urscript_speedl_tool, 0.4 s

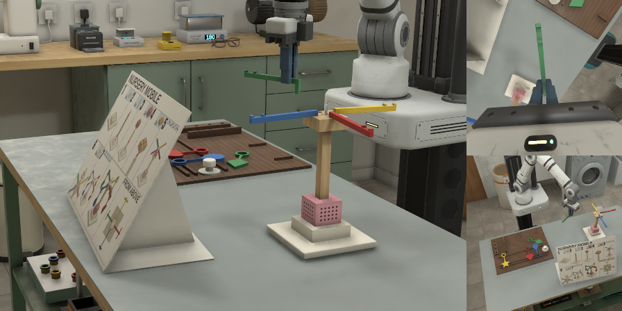R 114 269 1542, 0 100 2, 55 -2 84, 7. Base. Camera 1338, 0 27 96, 100 -1 0

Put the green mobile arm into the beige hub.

speedl(in_tool([-0.158, -0.147, -0.020, 0.02, 0.01, 0.73]), a=5)
rq_move(255)
set_base([0.000, 0.000, 0.000])
